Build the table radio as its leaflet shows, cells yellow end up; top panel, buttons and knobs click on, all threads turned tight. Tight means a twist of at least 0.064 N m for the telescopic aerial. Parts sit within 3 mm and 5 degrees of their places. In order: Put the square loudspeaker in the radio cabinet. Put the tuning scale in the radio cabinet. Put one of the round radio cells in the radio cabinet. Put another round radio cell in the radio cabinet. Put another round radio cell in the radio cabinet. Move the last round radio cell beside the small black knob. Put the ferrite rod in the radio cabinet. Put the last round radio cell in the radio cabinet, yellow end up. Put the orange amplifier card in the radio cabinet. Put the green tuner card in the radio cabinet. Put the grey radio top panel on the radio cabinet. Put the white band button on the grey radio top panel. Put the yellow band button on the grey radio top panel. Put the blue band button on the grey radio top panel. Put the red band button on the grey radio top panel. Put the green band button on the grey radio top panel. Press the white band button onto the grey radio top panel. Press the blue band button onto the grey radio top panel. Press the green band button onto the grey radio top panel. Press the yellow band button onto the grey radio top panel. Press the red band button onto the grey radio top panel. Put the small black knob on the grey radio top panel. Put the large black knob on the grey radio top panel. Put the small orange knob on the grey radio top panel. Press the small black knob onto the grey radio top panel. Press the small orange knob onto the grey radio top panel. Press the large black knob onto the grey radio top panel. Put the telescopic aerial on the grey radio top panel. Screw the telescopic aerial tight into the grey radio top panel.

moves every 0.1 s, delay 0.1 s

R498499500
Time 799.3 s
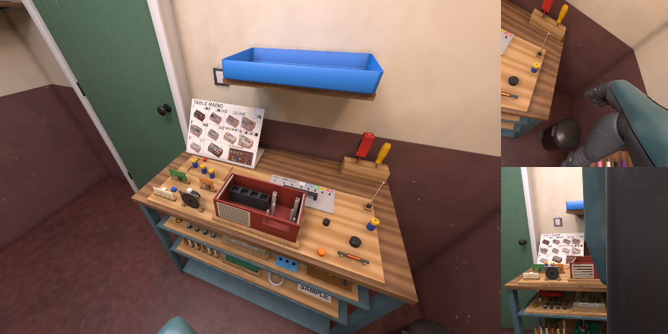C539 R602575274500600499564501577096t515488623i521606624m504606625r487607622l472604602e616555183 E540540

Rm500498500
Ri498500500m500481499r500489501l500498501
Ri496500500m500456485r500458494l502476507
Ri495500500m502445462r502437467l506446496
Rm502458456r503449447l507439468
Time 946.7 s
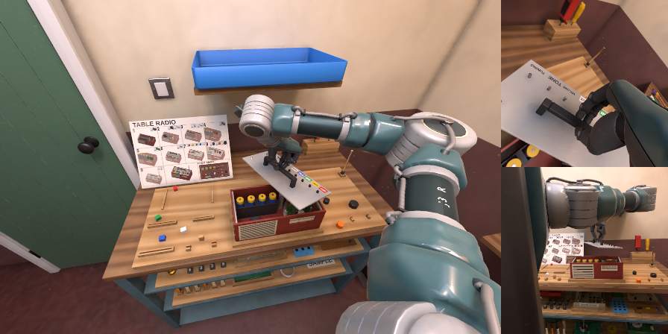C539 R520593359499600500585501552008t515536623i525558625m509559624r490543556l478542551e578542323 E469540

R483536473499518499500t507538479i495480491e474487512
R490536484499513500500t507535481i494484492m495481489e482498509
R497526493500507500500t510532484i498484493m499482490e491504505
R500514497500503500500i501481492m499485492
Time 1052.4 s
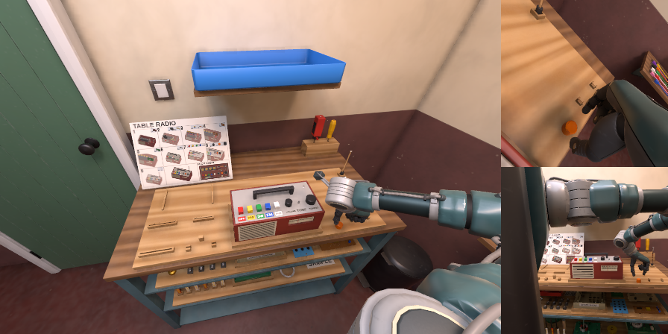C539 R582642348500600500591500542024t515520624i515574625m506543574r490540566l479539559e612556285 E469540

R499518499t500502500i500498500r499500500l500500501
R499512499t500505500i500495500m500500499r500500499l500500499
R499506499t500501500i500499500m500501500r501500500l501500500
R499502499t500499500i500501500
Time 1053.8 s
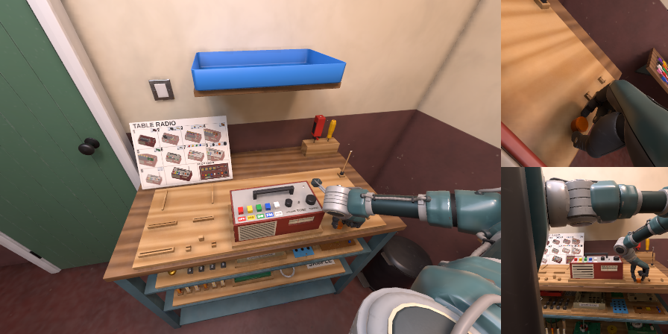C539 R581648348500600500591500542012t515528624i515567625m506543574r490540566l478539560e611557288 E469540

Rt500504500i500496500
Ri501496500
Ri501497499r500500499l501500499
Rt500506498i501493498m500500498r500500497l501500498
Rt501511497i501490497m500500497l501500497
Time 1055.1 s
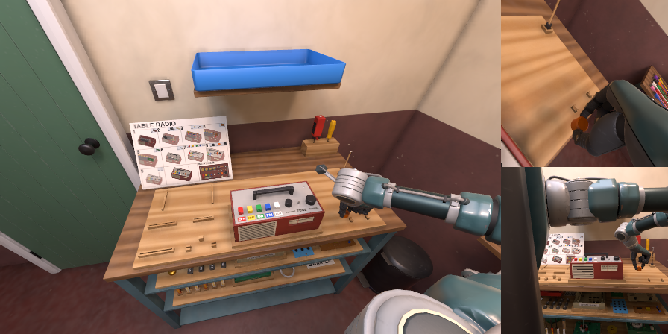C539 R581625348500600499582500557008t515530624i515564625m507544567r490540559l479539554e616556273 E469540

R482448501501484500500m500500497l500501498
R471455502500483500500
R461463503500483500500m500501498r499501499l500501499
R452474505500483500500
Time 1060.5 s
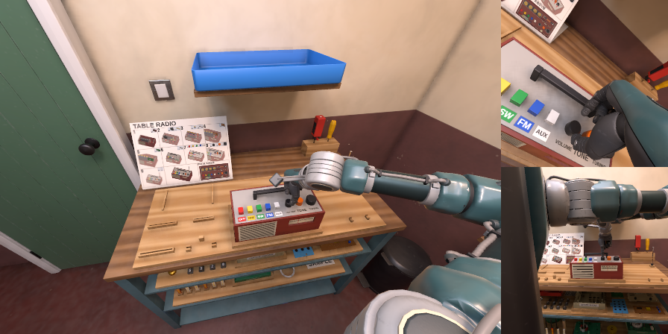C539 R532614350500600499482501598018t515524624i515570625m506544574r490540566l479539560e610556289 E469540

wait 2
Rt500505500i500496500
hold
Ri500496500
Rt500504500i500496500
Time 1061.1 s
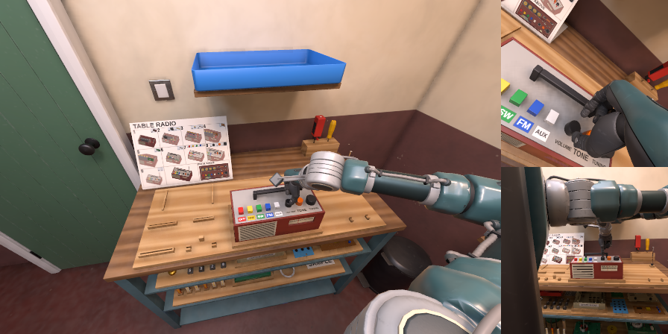C539 R532614350500600499482501598012t515528624i515567625m506544574r490540566l479539560e611556289 E469540

Rt500504500i500496500
Ri500496500
Rt500504500i500495500
Rt500504500i500495500
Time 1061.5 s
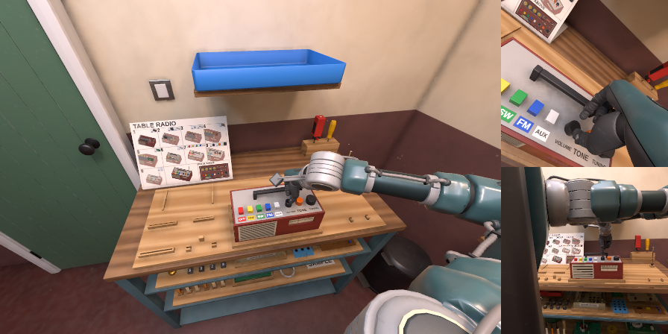C539 R532614350500600499482501598006t515532624i515562625m506544574r490540566l479539560e611556289 E469540

Rt500504500i500495500
Rt500504500i501495500
Rt500503499i500496499m500500499
Rt500501500i500498500m500499500
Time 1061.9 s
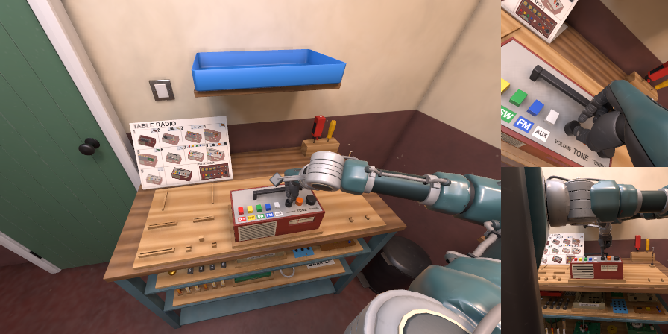C539 R532614350500600499482501598000t515537624i516556625m506544574r490540566l479539560e611556289 E469540

Rt500502499i500498499
Rt501505498i501494498m500500498r500500498l500500499
R499501498t500499500i500499500m500501500r500500501l501500500
R499504498t500502499i500497499m500500499r500500499l500500499
R499507498t500506499i501494498m500500497r500500497l500500498
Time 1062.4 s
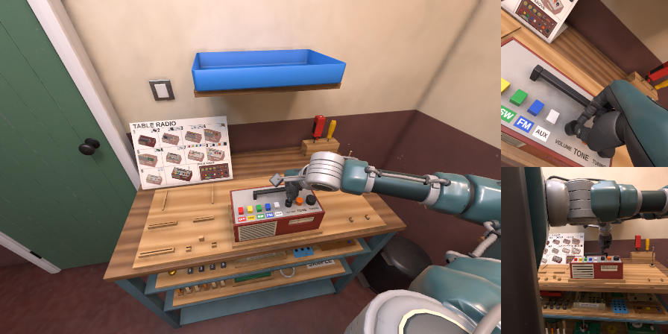C539 R531614350500600499482501598000t515539623i516553625m506544573r490540566l479539559e610556289 E469540

R500508499t501509498i502492497r500500497l501500497
R500510499t501508498m500500497r500500497l501501497
R500514498t500497501i499504501m500500504r500500502l500500502
R500517499m500500504r500500502l500500502
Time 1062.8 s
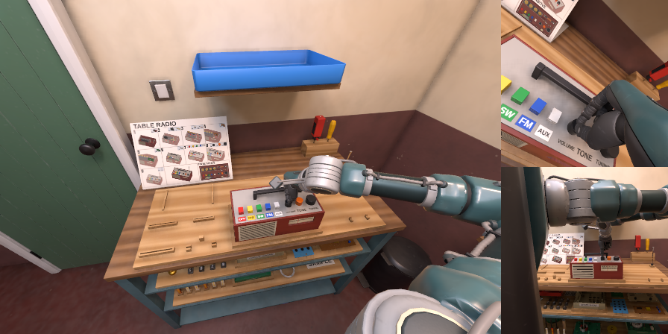C539 R531616351499600501482499598000t515541623i517552624m506543571r490540562l479539556e610556290 E469540

R500517499t500495502i499505502l500499502
R500511500r500500502l500500501
R500501500t501500500i500499500m500500499r500500501
R510495501t501506498i501495498m500500497r500501498l500501498
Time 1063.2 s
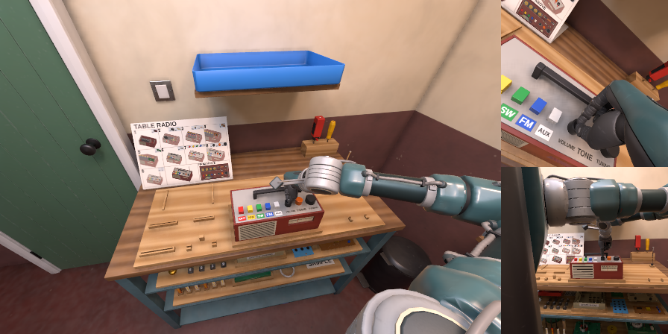C539 R532616351499600499482500598000t515540624i517552624m506544574r490540565l479539559e610556290 E469540

R526494504t501508497i501494497r500500497l501500497
R530495503t500498501i499504501m500500501r500500501l500500501e512500474
R517499500t500497501m500500503l500500502
R503503499m500500502l500500502
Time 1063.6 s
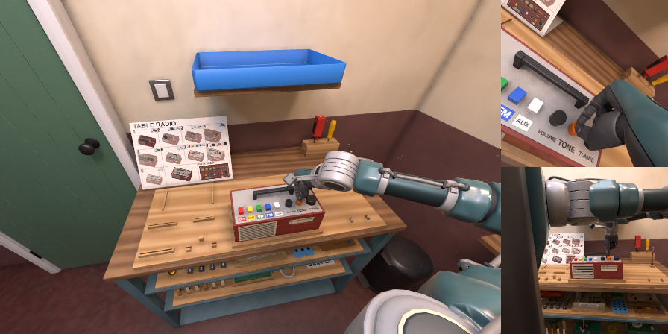C539 R540615352499600499482501598000t515539624i516555625m506543573r490540565l479539559e613556281 E469540

R499507499m500500501l500500501
R499510499
R500515498
R500517498
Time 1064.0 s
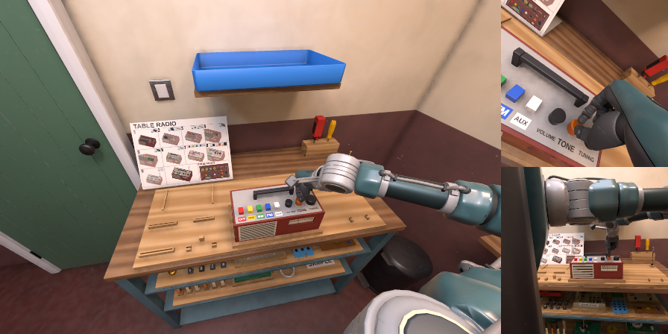C539 R541616353499600501482499598000t515537624i516554624m506543574r490540566l478539559e614556282 E469540

R500517498
R500511498t500506498i500498499m500500499r500500499l501500499
R500501498t501508498i501496499m500500497r500500497l501500497
R510495500
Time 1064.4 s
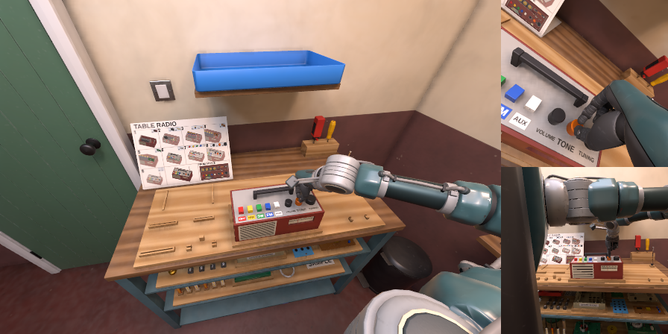C539 R541616352499600500482500598000t515538624i516554624m506544573r490540565l479539558e614555282 E469540

R529493503m500500497r500500497
R533495504t499497501i499504502m500500503r500500502l500500502
R520500501i499503501m500500503r500500502l500500502
R504504500t500497501
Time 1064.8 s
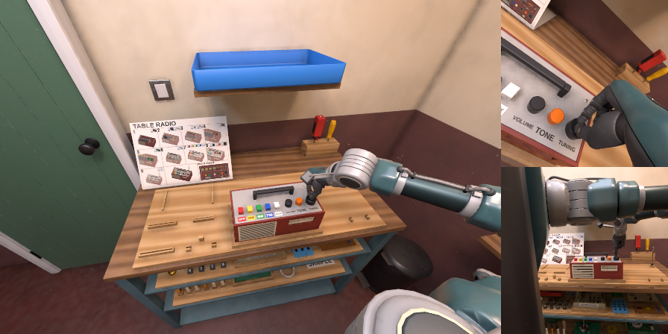C539 R551615354499600499482501598000t515539624i516555626m506543574r490540564l479539558e616554274 E469540

R499507499t500499500r500500502l500500501
R498510499l500500501
R499516498
R499519499
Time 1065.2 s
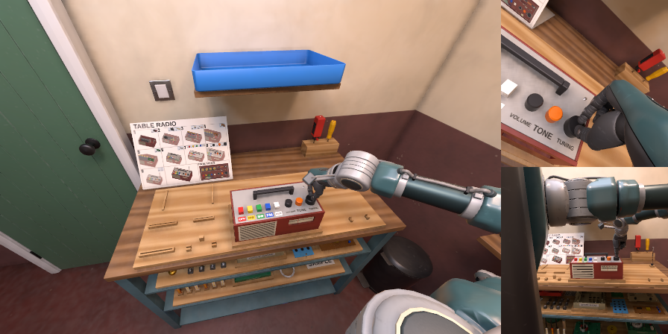C539 R551616354499600501482499598000t514537624i516555625m506544574r490540566l479539559e616554275 E469540

Ri500502501
R499512499e500505501
R499502499t501502500i500498500r500500499
R499495499t501507498i501493498m500500498r500500498l500500498
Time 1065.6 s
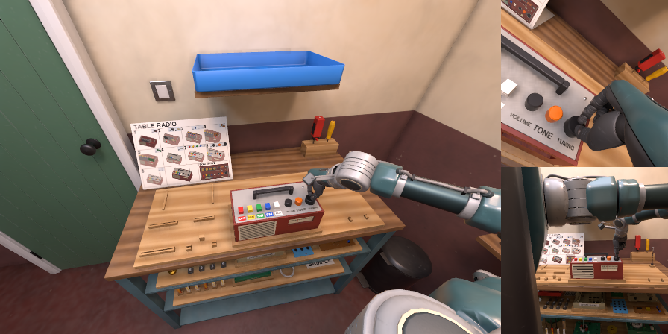C539 R551616354499600500482500598000t514538624i516555625m506544574r490540566l479539560e616555275 E469540

R499492499t502511496i502490496m500500497r500500497l501500497
R498492498t500498501i500503501m500500501r500500501l500500501
R498495498i499504501m500500502l500500502
Rl500500502
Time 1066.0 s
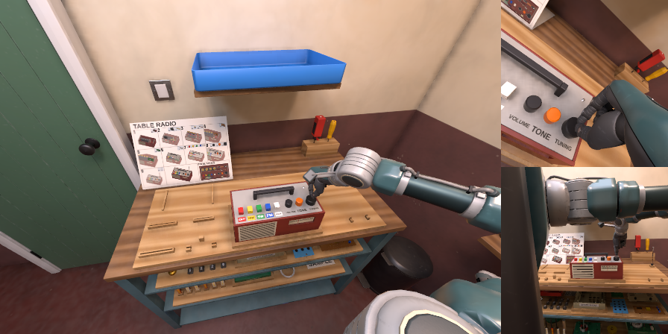C539 R551614353500600499482501598000t515539624i516555625m506543574r490540566l479539559e616555273 E469540

hold
hold
hold
R506496505500504501500t500498500i500502500
R515493513500508502500t500492500i499508500
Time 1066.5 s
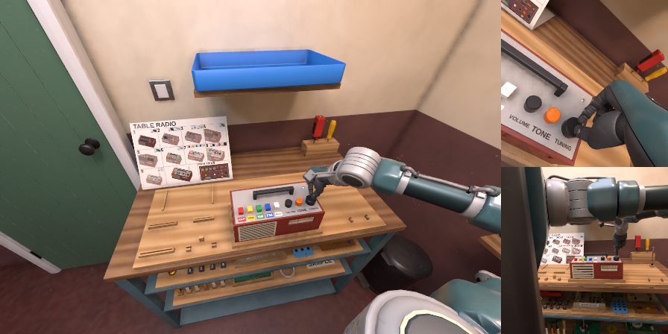C539 R552613354499600499484501599000t515538625i516556626m506544574r490540566l479539560e616555273 E469540

R528499524500515505500t500488500i499512500
R538509533500520507500
R544515539501525508500e499504509
R545516540502528509500e497505513
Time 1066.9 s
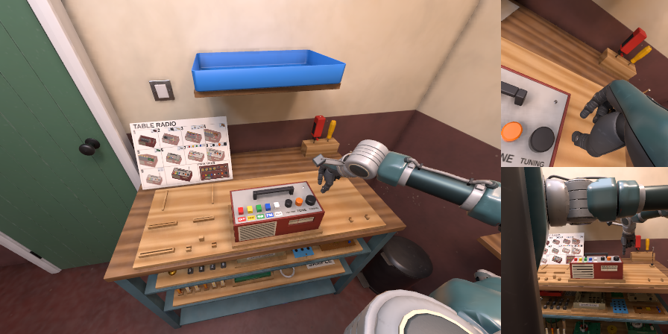C539 R566616367490600500511501599014t515526625i515567626m506544574r490540566l479539560e616555275 E469540

R545516540503531509500e496503515
R545516538504532509500e495502519
R544516538505532509500e492502522
R544515538506531509500e490503525
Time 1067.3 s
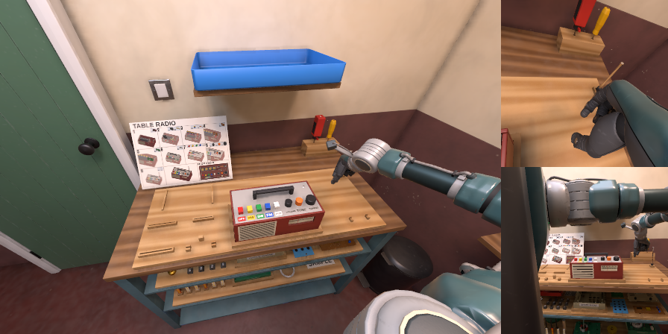C539 R584622384479597512552501585015t515526625i515568626m506544574r490540566l479539560e613556282 E469540

R544516538507531508500
R544516539508530506500
R542515537508527504500
R538513534507522503500
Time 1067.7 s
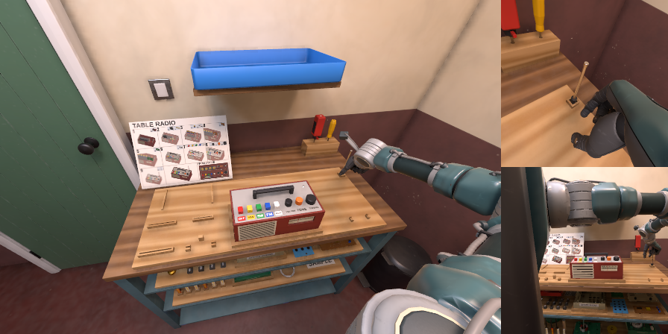C539 R602628401478593530582501557015t515526625i515568626m506544574r490540566l479539560e607557294 E469540

R529510526505516502500e481503531
R521507519503511501500e483501525
R511503510
R505501504501502500500
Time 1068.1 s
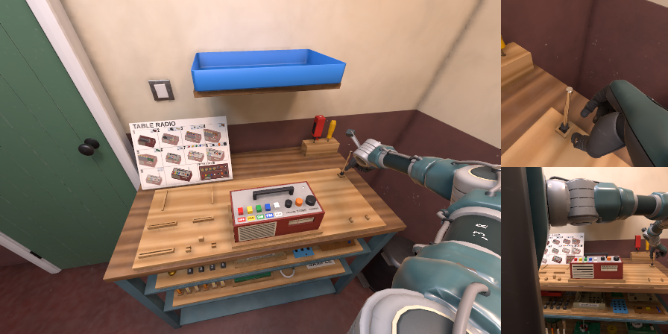C539 R612633410481591537590501543015t515526625i515568626m506544574r490540566l479539560e601559303 E469540

hold
hold
hold
R497506502
R496515505
